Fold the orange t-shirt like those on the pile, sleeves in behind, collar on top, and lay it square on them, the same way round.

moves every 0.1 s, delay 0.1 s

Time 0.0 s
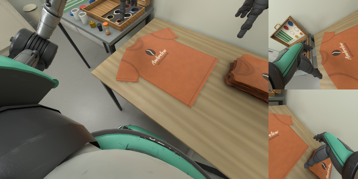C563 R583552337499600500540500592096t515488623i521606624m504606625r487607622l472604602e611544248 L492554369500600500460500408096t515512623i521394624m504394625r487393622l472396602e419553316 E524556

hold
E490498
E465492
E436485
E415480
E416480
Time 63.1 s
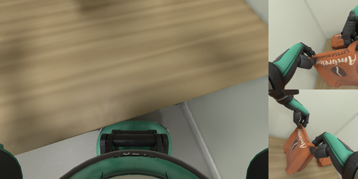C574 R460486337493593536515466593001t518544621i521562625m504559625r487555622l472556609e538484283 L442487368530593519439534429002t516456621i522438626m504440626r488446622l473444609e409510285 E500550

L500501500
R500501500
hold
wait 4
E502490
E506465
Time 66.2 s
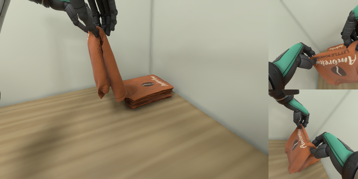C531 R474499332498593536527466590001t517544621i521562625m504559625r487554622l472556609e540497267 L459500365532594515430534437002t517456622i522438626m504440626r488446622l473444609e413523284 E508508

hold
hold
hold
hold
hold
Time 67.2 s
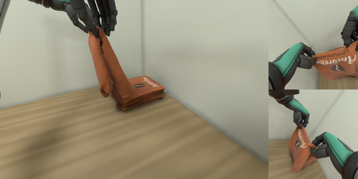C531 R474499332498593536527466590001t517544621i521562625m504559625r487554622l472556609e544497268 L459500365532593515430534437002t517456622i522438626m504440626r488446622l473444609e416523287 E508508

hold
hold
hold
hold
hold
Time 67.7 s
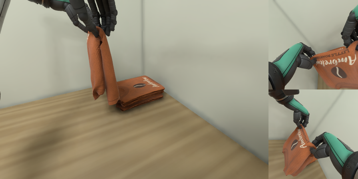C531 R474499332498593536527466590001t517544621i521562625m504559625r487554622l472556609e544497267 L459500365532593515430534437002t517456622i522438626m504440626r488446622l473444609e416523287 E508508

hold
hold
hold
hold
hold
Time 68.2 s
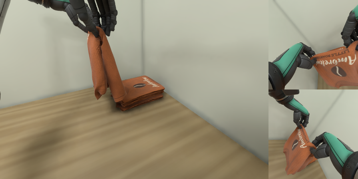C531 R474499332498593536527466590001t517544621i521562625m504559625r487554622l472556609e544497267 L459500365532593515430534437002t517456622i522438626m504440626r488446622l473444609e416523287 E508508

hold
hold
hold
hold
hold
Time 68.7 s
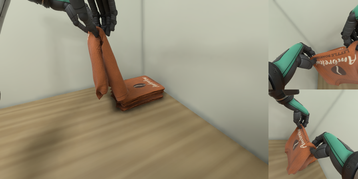C531 R474499332498593536527466590001t517544621i521562625m504559625r487554622l472556609e544497267 L459500365532593515430534437002t517456622i522438626m504440626r488446622l473444609e416523287 E508508

hold
hold
hold
hold
hold
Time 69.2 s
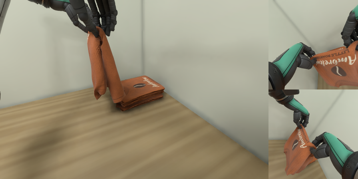C531 R474499332498593536527466590001t517544621i521562625m504559625r487554622l472556609e544497267 L459500365532593515430534437002t517456622i522438626m504440626r488446622l473444609e416523287 E508508

hold
hold
hold
hold
hold
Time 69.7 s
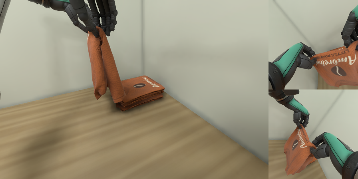C531 R474499332498593536527466590001t517544621i521562625m504559625r487554622l472556609e544497267 L459500365532593515430534437002t517456622i522438626m504440626r488446622l473444609e416523287 E508508

hold
hold
hold
hold
hold
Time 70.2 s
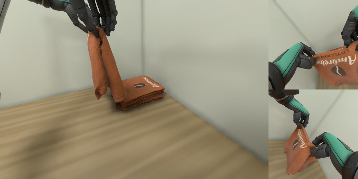C531 R474499332498593536527466590001t517544621i521562625m504559625r487554622l472556609e544497267 L459500365532593515430534437002t517456622i522438626m504440626r488446622l473444609e416523287 E508508

hold
hold
R500504500 L501503500
R501509500499499500500e506500501 L502507501500499500500
R503513501e510500501 L504510503
R505512502499499501500e511499501 L506509504500499500500
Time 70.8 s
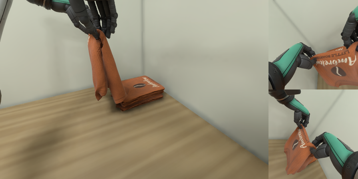C531 R474502332498593536526466590001t517544621i521562625m504559625r487554622l472556609e545498268 L460502365532593515430534437002t517456622i522438626m504440626r488446622l473444609e416525287 E508508

R507511503498500501500e509500501 L509507504
R509507504497501501500e508498499 L512505505
R513505505497502501500e509496498 L515504506499500501500
R517504507497503501500e511493496 L516503507
R519503507497504501500e511493496 L517503507
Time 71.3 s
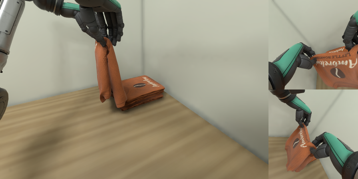C531 R478507334497595532527470591001t517544621i521562625m504559625r487554622l472556609e550496268 L465506367532594515430533436002t517456622i522438626m504440626r488446622l473444609e418526288 E508508

R518503507497503501500e510496498 L516504507500499501500
R516503507497503501500 L515503507
R516503507 L514503507499499500500
R515503507498502500500 L513502506499499500500
R514502506498502500500 L512501505
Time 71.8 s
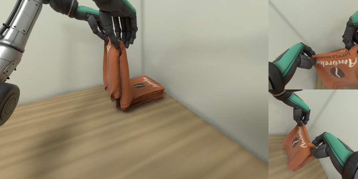C531 R487509338497596528533475591002t517544621i521562625m504559625r487554622l472556609e555495267 L473508371530594514431532435002t517456622i522438626m504440626r488446622l473444609e424525290 E508508

R512502504498502501500 L511500504
R509501503 L509500504500499501500
R505500502 L505500502
R502499501500501500500
hold
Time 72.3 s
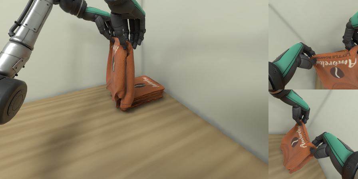C531 R492510340496597525535478591002t517544621i521562625m504559625r487554622l472556609e558496268 L478508373529595513431530434002t517456622i522438626m504440626r488446622l473444609e428523290 E508508

L499500500
hold
hold
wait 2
R502497500 L502498501
R505495502499501500500 L505497503
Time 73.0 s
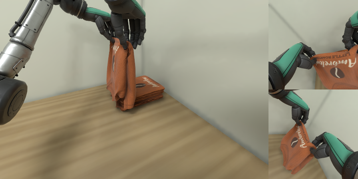C531 R492510340497597525536478591002t517544621i521562625m504559625r487554622l472556609e557496268 L478509373529595514431531434002t517456622i522438626m504440626r488446622l473444609e428523290 E508508

R508494503498502501500 L508497504
R508495504498503501500 L509497504
R509496504498503501500 L510498505
R510497504498503500500 L510498506501500499500
R511498505499503501500 L511499506
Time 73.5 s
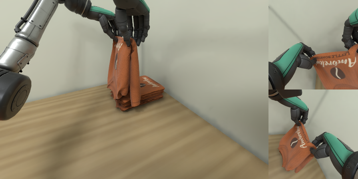C531 R496508342496597523539480590002t517544621i521562625m504559625r487554622l472556609e557496267 L482508375529595513431530434002t517456622i522438626m504440626r488446622l473444609e432520291 E508508

R511499505499503501500 L510500505501499499500
R510500505499503501500 L510500505
R509501504498503500500 L509501505
R508501504 L508501504501499500500
R507501503499501500500 L507502502
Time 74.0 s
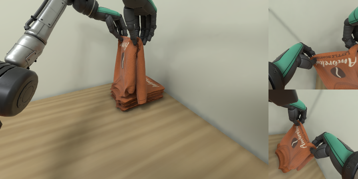C531 R501508345496598520544483588002t517544621i521562625m504559625r487554622l472556609e558496268 L487508378530594514432532434002t517456622i522438626m504440626r488446622l473444609e437517291 E508508

R505500501 L504501501
hold
R500499499
hold
hold
hold
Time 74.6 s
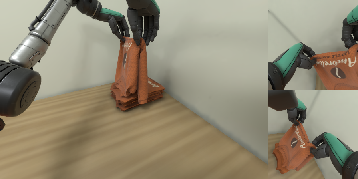C531 R503508346497598519545484588002t517544622i521562625m504559625r487554622l472556609e558497268 L489509379530594515432532434002t517456622i522438626m504440626r488446622l473444609e438518291 E508508

L500499500
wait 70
R500498499 L499498500
R499494499501500500500 L499494499500500499500
R498489498 L498489498
R497486497502499499500 L497486498501500499500
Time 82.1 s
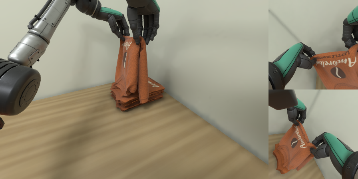C531 R503507346497598520545484588002t517544622i521562625m504559625r487554622l472556609e558496267 L489507379531594515432533434002t517456622i522438626m504440626r488446622l473444609e438517291 E508508

R497486497502499499500 L496486497
R496489497502499499500 L495489497
R494492496502498499500 L493491497
R490494495502498499500 L490493496
R487495493502498499500 L486494494501501499500
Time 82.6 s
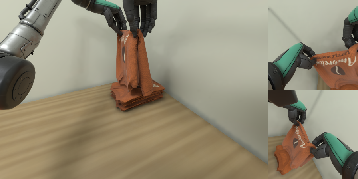C531 R500501345498597523542480588002t517544621i521562625m504559625r487554622l472556609e556494266 L486502378531594516433534434002t517456622i522438626m504440626r488446622l473444609e439513289 E508508

R483495491502497499500 L483496492
R480496490502497499500 L480497491500501500500
R478497489502497499500 L479497490
R478497489502497499500 L478497489500501500500
R479498489502497500500e492492493 L478499489500501500500
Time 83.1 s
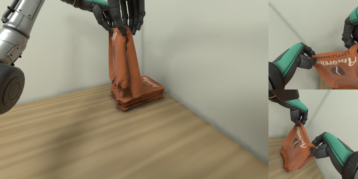C531 R491500340498596527538476589002t517544621i521562625m504559625r487554622l472556609e551492265 L477500374532593516432534436002t517456622i522438626m504440626r488446622l473444609e431516290 E508508

R479499489502497500500e492492493 L478499490499502500500
R480499489502497499500 L478500490
R479501489502497499500 L479500490499501501500
R479501490502498500500 L479501490
R479501490502498500500 L479501490499500501500
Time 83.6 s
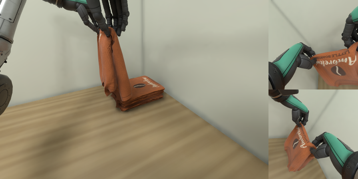C531 R480500335498595530533472590002t517544621i521562625m504559625r487554622l472556609e546490263 L466500369532594515430533437002t517456622i522438626m504440626r488446622l473444609e423520289 E508508

R481500490502498499500 L480501491499500501500
R482501491501498499500 L482501491499501501500
R485502492501498500500 L484502492499501501500e488501496
R486503493501498500500 L486503493
R489505494 L488505495499500501500
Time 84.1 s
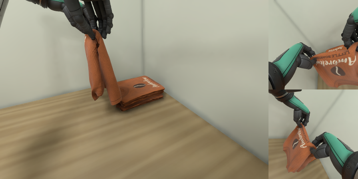C531 R470501331498595532529470591001t517544621i521562625m504559625r487554622l472556609e540490261 L456501364530594513429531437002t517456622i522438626m504440626r488446622l473444609e417522287 E508508

R490508495 L491508495
R493511496 L492511496
R494512496 L493512497500500501500
R495512497 L495512498499500501500
R496511497 L497511498
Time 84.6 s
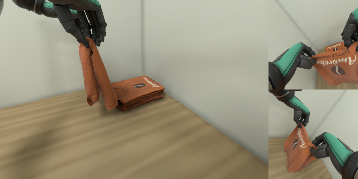C531 R466506329498594533529469591001t517544621i521562625m504559625r487554622l472556609e538491262 L451506362529595512429530437002t517456622i522438626m504440626r488446622l473444609e412527285 E508508

R498506498 L498506498
hold
R500499499 L500499499
hold
hold
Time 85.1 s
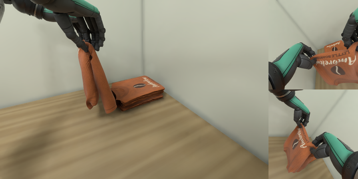C531 R465508329498594533529469591001t517544621i521562625m504559625r487554622l472556609e538492262 L451509362529595511429529437002t517456622i522438626m504440626r488446622l473444609e410529285 E508508

hold
hold
hold
hold
hold
hold
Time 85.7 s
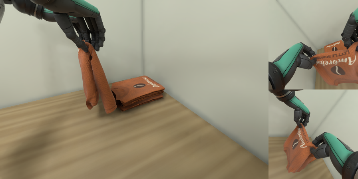C531 R465509329498594533529469591001t517544621i521562625m504559625r487554622l472556609e538492262 L451509362529595511429529437002t517456622i522438626m504440626r488446622l473444609e410529285 E508508

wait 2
R500500499 L500500500
R502503500 L502503501
R504507501 L504507502
R506509502 L506509503
R508509503 L507509503
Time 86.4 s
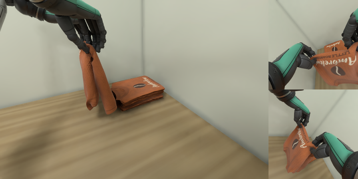C531 R466510329498594533529469591001t517544621i521562625m504559625r487554622l472556609e539492263 L451510362529595512428529437002t517456622i522438626m504440626r488446622l473444609e410530285 E508508

R509505504 L509505504
R511501505 L511501505
R514499505499501501500 L513499505501499500500
R516499506498502501500 L515499506
R517499507 L517499507501499499500
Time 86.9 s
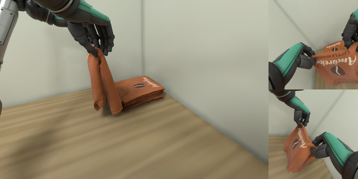C531 R471513331497595532529470591001t517544621i521562625m504559625r487554622l472556609e544493265 L456513364529595512429530436002t517456622i522438626m504440626r488446622l473444609e412532286 E508508

R518500508499502500500 L517499508
R518500508498502500500 L517500508
R517499507498502501500 L517499508500499500500
R516499506498502501500 L516499507
R516499506 L516499506501499500500
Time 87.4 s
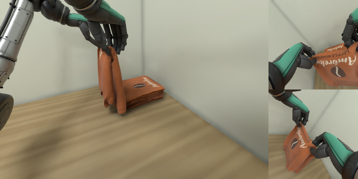C531 R480513335498596529533473591002t517544621i521562625m504559625r487554622l472556609e550493266 L465513369529595513430530436002t517456622i522438626m504440626r488446622l473444609e418530288 E508508

R515500506499501500500 L515500506
R514500506498502501500 L514500507
R513500506 L513500506500499499500
R512500505499501500500 L511500505
R510500504499501500500 L510500504
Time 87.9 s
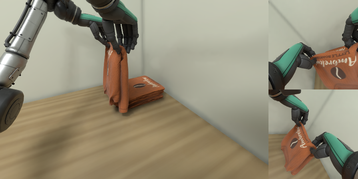C531 R487513339497596526536476590002t517544621i521562625m504559625r487554622l472556609e555494266 L473513372530595513431531435002t517456622i522438626m504440626r488446622l473444609e423528290 E508508

R509500503 L508500504
R505499501499501500500 L505500502
R502499500
hold
hold
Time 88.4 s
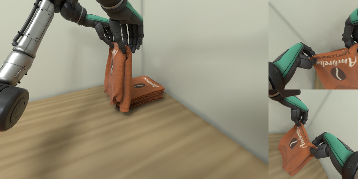C531 R491513340497597525537478590002t517544621i521562625m504559625r487554622l472556609e556495267 L476513374530594514431531435002t517456622i522438626m504440626r488446622l473444609e425528291 E508508

L500499500
hold
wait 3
R503500502 L503499502
R506500504 L506500505500499500500
R510501506500501501500 L509501507501499500500
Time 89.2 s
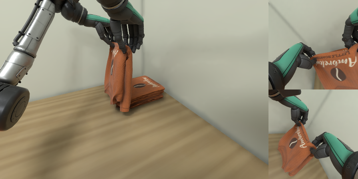C531 R492513341497597525537478590002t517544621i521562625m504559625r487554622l472556609e557495267 L477513374530594514431531435002t517456622i522438626m504440626r488446622l473444609e426527291 E508508

R512501507499501501500 L510502507501499500500
R512502508499501500500 L511502507501499499500
R512503508499501500500 L512502508
R513504507 L512503508501499499500
R513504506500501500500 L513504507501498499500
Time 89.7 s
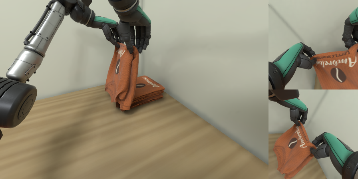C531 R497514345497597524539479590002t517544621i521562625m504559625r487554622l472556609e559496267 L483515378531594515432533434002t517456622i522438626m504440626r488446622l473444609e431526292 E508508

R513504506 L512504506
R511504505500501500500 L511504505
R510504504 L509503505501499500500
R508503503500501500500 L508503504
R505502501 L504502502
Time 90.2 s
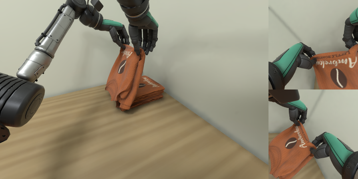C531 R503517348497597524540479589002t517544621i521562625m504559625r487554622l472556609e563498268 L489517381531594517434534433002t517456622i522438626m504440626r488446622l473444609e435526292 E508508

R502500500
hold
hold
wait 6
R497499499 L496499499500499499500 B500500498
R492499500500499500500 L491499499500498499500 B500501493
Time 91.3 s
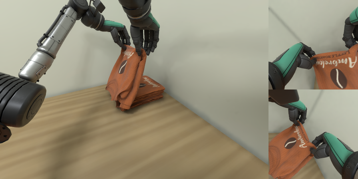C531 R504517349498597524540479589002t517544621i521562625m504559625r487554622l472556609e564498268 L489517382531594517434534433002t517456622i522438626m504440626r488446622l473444609e435526292 E508508

R490499500500498500500 L488500499 B500501490
R493500499 L492500499500499500500 B500501492
L496499500
R500500500
hold
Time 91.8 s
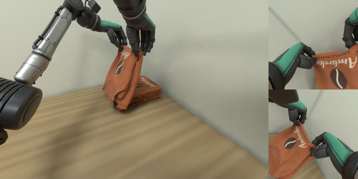C531 R501517349497597524539479590002t517544621i521562625m504559625r487554622l472556609e562498268 L485518382531593518436534432002t517456622i522438626m504440626r488446622l473444609e432528292 E508508

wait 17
E500506
E496527
E492558
E486593
E482621
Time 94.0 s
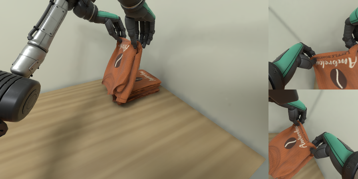C536 R500515350497597524538479590002t517544621i521562625m504559625r487554622l472556609e561496270 L484516382531593518436534431002t517456622i522438626m504440626r488446622l473444609e432526292 E507513

E480637
E480637
E482621
E486592
E492556
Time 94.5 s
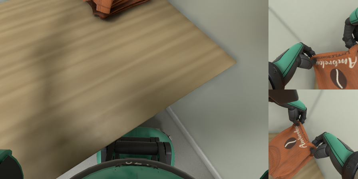C574 R488504359495597523529479593002t517544621i521562625m504559625r487554622l472556609e557485285 L469505390529593521443534425002t517456622i522438626m504440626r488446622l473444609e426515295 E502551

hold
hold
hold
hold
hold
hold
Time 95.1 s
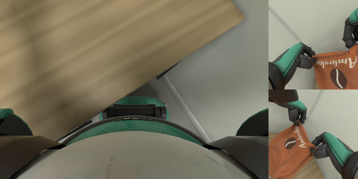C585 R485503362494597523527479594002t517544621i521562625m504559625r487554622l472556609e556483290 L465503393529593521445534424002t517456622i522438626m504440626r488446622l473444609e424513297 E500562

E500497
E502480
E505451
E509416
E512386
E515367
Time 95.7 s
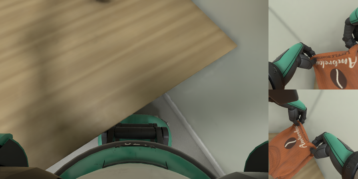C573 R488505358495597523529479594002t517544621i521562625m504559625r487554622l472556609e557485285 L469505389529593521443534425002t517456622i522438626m504440626r488446622l473444609e426515294 E501550

E515362
E514373
E511398
E508434
hold
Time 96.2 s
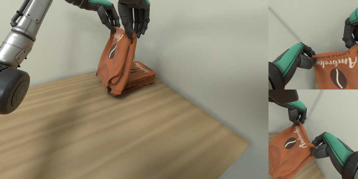C536 R496516350496597524535479591002t517544621i521562625m504559625r487554622l472556609e560496271 L479516381530593519438534429002t517456622i522438626m504440626r488446622l473444609e430526290 E505513

hold
hold
hold
hold
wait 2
Re499492495
